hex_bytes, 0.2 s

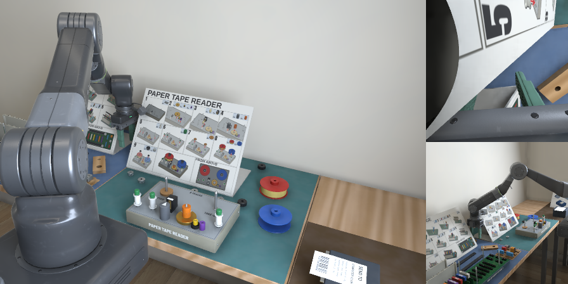R -314 591 1217, 0 100 0, -42 -1 -91, 54. Base. Camera 1389, 2 43 90, 100 -4 0

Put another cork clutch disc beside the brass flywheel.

83E74A8A280E83E63D82E800800800
